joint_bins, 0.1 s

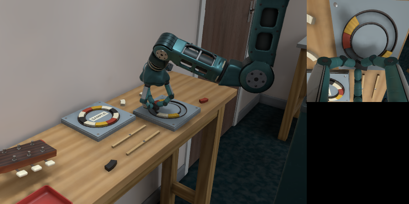R joints -15 -8 116 -29 -80 -134, 380 25 39, 0 0 -100, -84 54 0, 18, tips 0 -16 135, 15 9 137, -16 9 137. Torso joints 771. Base. Camera -85 801 508, 46 -77 -45, -85 -53 3

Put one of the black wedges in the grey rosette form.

127 127 127 128 129 129 6 128 128 128 128 128 128 128 128 128 128 128 128 128
